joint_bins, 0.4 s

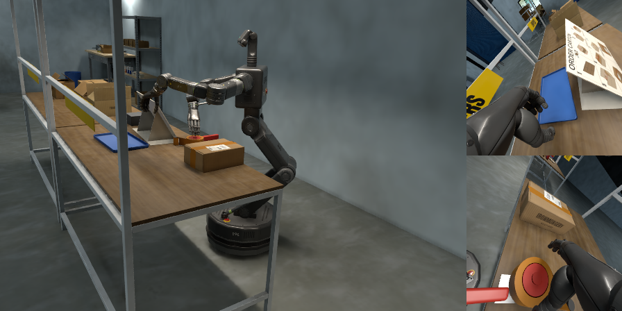R joints 76 -12 -95 78 91 -51 -27, 285 259 871, 0 0 -100, -37 93 0, 96, tips 15 -28 114, 21 121 114, 4 122 115, -13 122 112, -28 116 93. L joints 72 79 -62 95 91 -57 -7, 502 434 1022, 8 -3 -100, -94 34 -8, 39, tips 15 -20 124, 21 -75 125, 4 -74 125, -12 -75 122, -27 -77 109. Torso joints 306. Base. Camera -351 2401 1491, 17 -93 -32, -98 -20 5

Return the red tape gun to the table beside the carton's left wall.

108 126 132 117 115 124 115 255 128 128 128 128 128 128 128 128 128 128 128 128 128 128 128 128 128 128 128 128 128 128 105 128 128 128 128 128 128 128 128 128 128 128 128 128 128 128 128 128 128 128
